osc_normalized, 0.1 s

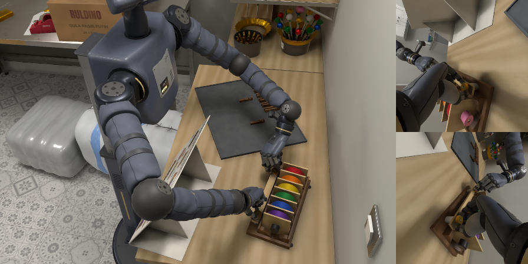R 477 -178 75, 44 5 -90, -12 99 0, 9, tips 14 28 124, 16 61 125, 7 44 68, -10 40 61, -21 40 55. L 502 22 74, 32 -30 -90, 68 73 0, 9, tips 15 -31 124, 15 -64 125, 6 -45 63, -10 -43 56, -22 -42 51. Base. Camera 569 -931 1170, -25 67 -69, 95 31 -4

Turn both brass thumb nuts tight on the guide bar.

[0.000, -0.001, 0.003, -0.003, 0.000, -0.076, 1.00, -0.001, -0.019, 0.007, -0.004, 0.017, 0.008, 0.000, 0.000, 0.000, 0.000, 0.000, 0.000, -0.001, 0.001, -0.008, 0.000, 0.000, 0.000, 0.000, 0.000, 0.000, 1.00, 0.000, 0.000, 0.000, 0.000, 0.000, 0.000, 0.000, 0.000, 0.000, 0.000, 0.000, 0.000, 0.000, 0.000, 0.000, 0.000, 0.000, 0.000]
